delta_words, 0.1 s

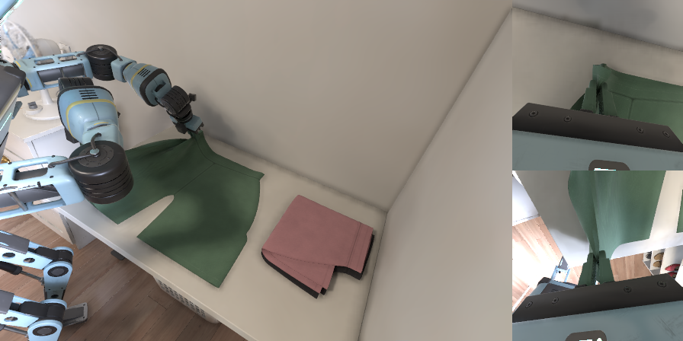R -428 533 663, -5 100 -7, 87 1 -50, 8. L -169 588 945, 23 88 40, 87 0 -50, 7. Base. Camera 1509, 8 61 79, 99 -13 0

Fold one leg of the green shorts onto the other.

R right 21 up 27 near 12 tipaway 0 close 3 L right 13 up 14 near 7 tipaway 0 close 3
